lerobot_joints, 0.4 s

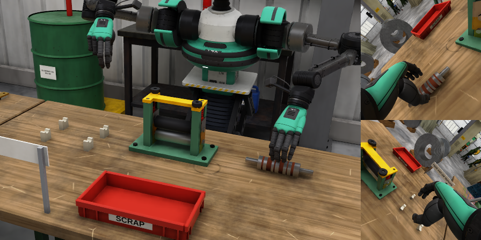R joints 121 73 -91 114 89 -72 27, 500 -250 251, 1 1 -100, 96 29 1, 52, tips 14 13 124, 24 80 125, 7 80 125, -10 40 66, -22 39 60. L joints 100 76 -98 104 77 -49 20, 547 328 67, -1 0 -100, -97 24 1, 57, tips 15 -12 124, 21 -84 125, 4 -85 125, -12 -84 122, -27 -86 109. Torso joints 235. Base. Camera 1677 408 637, -87 -30 -40, -34 94 3
{"right_j1.pos": 120.7, "right_j2.pos": 72.7, "right_j3.pos": -91.0, "right_j4.pos": 114.0, "right_j5.pos": 88.8, "right_j6.pos": -72.1, "right_j7.pos": 27.3, "right_grip.pos": 54, "right_thumb_x.pos": 14.4, "right_thumb_y.pos": 13.1, "right_thumb_z.pos": 124.0, "right_index_x.pos": 23.7, "right_index_y.pos": 79.6, "right_index_z.pos": 124.9, "right_middle_x.pos": 6.6, "right_middle_y.pos": 80.0, "right_middle_z.pos": 125.4, "right_ring_x.pos": -10.0, "right_ring_y.pos": 40.2, "right_ring_z.pos": 66.0, "right_little_x.pos": -21.7, "right_little_y.pos": 39.1, "right_little_z.pos": 59.7, "left_j1.pos": 99.7, "left_j2.pos": 75.5, "left_j3.pos": -98.4, "left_j4.pos": 103.9, "left_j5.pos": 77.4, "left_j6.pos": -48.6, "left_j7.pos": 19.7, "left_grip.pos": 59, "left_thumb_x.pos": 15.3, "left_thumb_y.pos": -12.4, "left_thumb_z.pos": 124.5, "left_index_x.pos": 20.5, "left_index_y.pos": -83.7, "left_index_z.pos": 125.5, "left_middle_x.pos": 4.3, "left_middle_y.pos": -84.6, "left_middle_z.pos": 125.2, "left_ring_x.pos": -12.4, "left_ring_y.pos": -84.0, "left_ring_z.pos": 121.7, "left_little_x.pos": -27.3, "left_little_y.pos": -85.6, "left_little_z.pos": 109.3, "t1.pos": 234.5, "forward.pos": 0.0, "left.pos": 0.0, "turn_left.pos": 0.0}

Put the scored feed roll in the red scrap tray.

{"right_j1.pos": 120.7, "right_j2.pos": 72.7, "right_j3.pos": -91.0, "right_j4.pos": 114.0, "right_j5.pos": 88.8, "right_j6.pos": -72.1, "right_j7.pos": 27.2, "right_grip.pos": 54, "right_thumb_x.pos": 13.8, "right_thumb_y.pos": 13.7, "right_thumb_z.pos": 124.0, "right_index_x.pos": 23.7, "right_index_y.pos": 79.7, "right_index_z.pos": 124.9, "right_middle_x.pos": 6.5, "right_middle_y.pos": 79.6, "right_middle_z.pos": 125.3, "right_ring_x.pos": -10.0, "right_ring_y.pos": 40.3, "right_ring_z.pos": 66.1, "right_little_x.pos": -21.4, "right_little_y.pos": 39.1, "right_little_z.pos": 59.7, "left_j1.pos": 96.3, "left_j2.pos": 74.9, "left_j3.pos": -99.5, "left_j4.pos": 103.0, "left_j5.pos": 74.8, "left_j6.pos": -44.6, "left_j7.pos": 20.9, "left_grip.pos": 60, "left_thumb_x.pos": 15.3, "left_thumb_y.pos": -10.5, "left_thumb_z.pos": 124.5, "left_index_x.pos": 20.6, "left_index_y.pos": -82.7, "left_index_z.pos": 125.4, "left_middle_x.pos": 4.3, "left_middle_y.pos": -84.0, "left_middle_z.pos": 125.2, "left_ring_x.pos": -12.4, "left_ring_y.pos": -83.6, "left_ring_z.pos": 121.7, "left_little_x.pos": -27.3, "left_little_y.pos": -85.7, "left_little_z.pos": 109.2, "t1.pos": 234.5, "forward.pos": 0.1, "left.pos": 0.1, "turn_left.pos": 0.0}
